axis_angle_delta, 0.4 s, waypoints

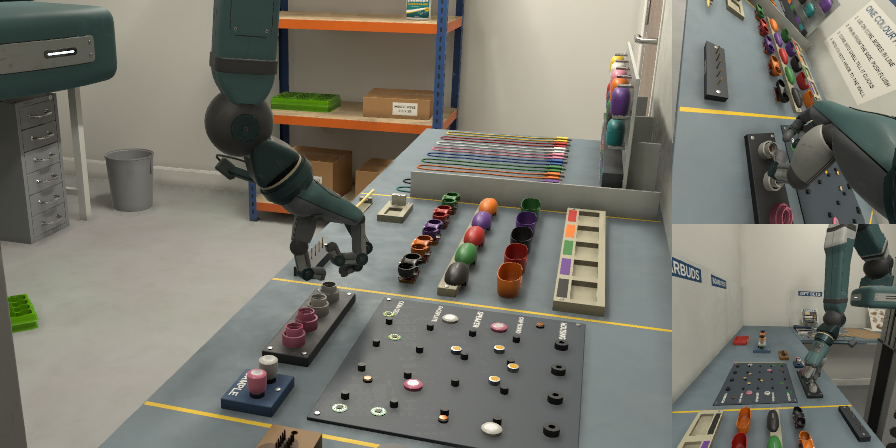R 311 356 839, 10 -5 -99, 47 88 0, 8, tips 18 30 107, 18 64 108, 7 43 73. Camera 861 -394 1227, -56 77 -32, 81 59 1

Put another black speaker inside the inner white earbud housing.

position: 14.2 6.1 0.4; rotation: -0.42 -0.85 0.33 8.3; gripper: 0.8; thumb: 0.0 -0.1 0.0; index: 0.1 0.0 0.0; middle: 0.0 0.0 0.1
